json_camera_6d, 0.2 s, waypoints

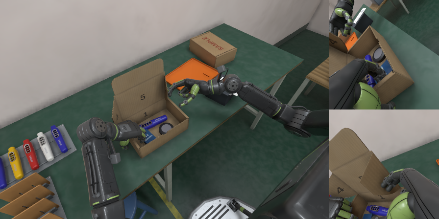R 45 -45 754, -76 65 -6, -57 -62 54, 60, tips 15 9 124, 24 85 125, 6 84 125, -10 40 66, -21 39 60. L -121 132 736, -3 55 84, -83 45 -33, 44, tips 15 -17 124, 24 -76 125, 6 -76 125, -9 -40 65, -21 -39 59. Base. Camera 1445, -3 -64 -77
{"right": {"position": [0.045, -0.045, 0.754], "rotation": [-0.315, -0.443, -0.840, -0.567, -0.622, 0.540], "gripper": 0.060, "thumb": [0.015, 0.009, 0.124], "index": [0.024, 0.085, 0.125], "middle": [0.006, 0.084, 0.125], "ring": [-0.010, 0.040, 0.066], "little": [-0.021, 0.039, 0.060]}, "left": {"position": [-0.121, 0.132, 0.736], "rotation": [0.557, 0.705, -0.440, -0.830, 0.451, -0.328], "gripper": 0.044, "thumb": [0.015, -0.017, 0.124], "index": [0.024, -0.076, 0.125], "middle": [0.006, -0.076, 0.125], "ring": [-0.009, -0.040, 0.065], "little": [-0.021, -0.039, 0.059]}, "base": [0.000, 0.000, 0.000]}

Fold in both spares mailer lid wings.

{"right": {"position": [0.011, -0.041, 0.754], "rotation": [-0.315, -0.442, -0.840, -0.573, -0.617, 0.539], "gripper": 0.059, "thumb": [0.015, 0.009, 0.124], "index": [0.024, 0.082, 0.126], "middle": [0.006, 0.084, 0.125], "ring": [-0.010, 0.041, 0.066], "little": [-0.021, 0.039, 0.060]}, "left": {"position": [-0.120, 0.141, 0.744], "rotation": [0.558, 0.685, -0.468, -0.829, 0.447, -0.335], "gripper": 0.044, "thumb": [0.015, -0.017, 0.124], "index": [0.024, -0.077, 0.125], "middle": [0.006, -0.076, 0.125], "ring": [-0.010, -0.041, 0.074], "little": [-0.021, -0.039, 0.059]}, "base": [0.000, 0.000, 0.000]}
